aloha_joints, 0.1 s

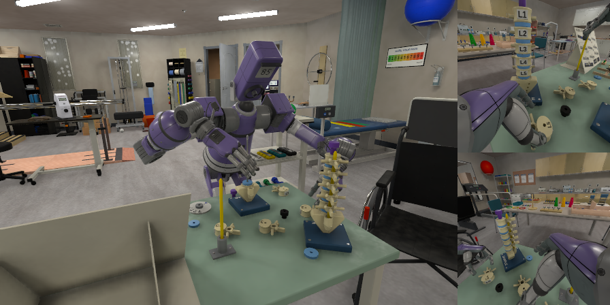R joints 91 63 -29 106 92 -74 39, 540 -219 231, -7 57 -82, 99 13 0, 96, tips 15 -12 123, 21 106 124, 4 106 125, -13 107 122. L joints 83 39 -43 98 78 -63 26, 560 52 66, -25 -52 -82, -90 43 0, 37, tips 15 -11 125, 15 -83 126, 6 -43 75, -10 -41 66. Torso joints 287. Base. Camera 1179 -527 473, -89 36 -28, 38 92 -2
[1.445, 0.676, -0.754, 1.717, 1.359, -1.100, 0.456, 0.39, 0.015, -0.011, 0.125, 0.015, -0.083, 0.126, 0.006, -0.043, 0.075, -0.010, -0.041, 0.066, 1.593, 1.106, -0.507, 1.857, 1.605, -1.288, 0.682, 1.00, 0.015, -0.012, 0.123, 0.021, 0.106, 0.124, 0.004, 0.106, 0.125, -0.013, 0.107, 0.122, 0.287, 0.000, 0.000, 0.000]

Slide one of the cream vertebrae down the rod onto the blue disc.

[1.416, 0.657, -0.776, 1.737, 1.312, -1.072, 0.483, 0.39, 0.015, -0.011, 0.125, 0.015, -0.083, 0.126, 0.006, -0.043, 0.074, -0.010, -0.041, 0.065, 1.593, 1.106, -0.507, 1.857, 1.605, -1.288, 0.682, 1.00, 0.015, -0.012, 0.123, 0.021, 0.106, 0.124, 0.004, 0.106, 0.125, -0.013, 0.107, 0.122, 0.287, 0.000, 0.000, 0.000]
